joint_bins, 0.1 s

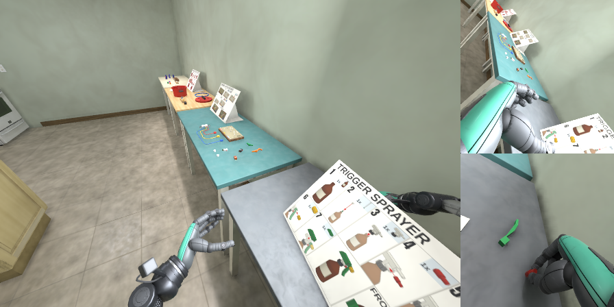R joints 78 70 -108 66 102 -23 -5, 526 -529 894, 0 0 -100, 100 -5 0, 0, tips 15 37 125, 16 56 126, 6 44 66, -10 41 59, -21 40 53. L joints -35 10 -11 127 94 -18 -2, 352 41 1019, 36 -93 -1, -93 -36 1, 82, tips 15 2 124, 21 -95 125, 4 -95 125, -12 -96 122, -28 -96 107. Torso joints 367. Base. Camera 100 6 1444, 82 6 -56, 7 -100 0

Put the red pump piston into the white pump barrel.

130 134 135 133 136 123 121 0 128 128 128 128 128 128 128 129 127 128 129 127 128 128 128 128 128 128 128 128 128 128 219 128 128 128 128 128 128 128 128 128 128 128 128 128 128 128 128 128 128 128
